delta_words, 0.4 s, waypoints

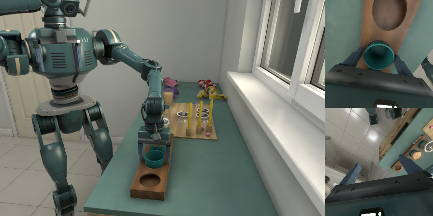R -339 139 746, 0 100 0, 76 0 65, 110. L -23 473 707, 0 100 0, -99 0 12, 88. Base. Camera 530, 1 36 93, 100 -1 0

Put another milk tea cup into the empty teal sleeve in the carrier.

R right 0 L right 2 up 48 away 10 tipaway 0 B500500500
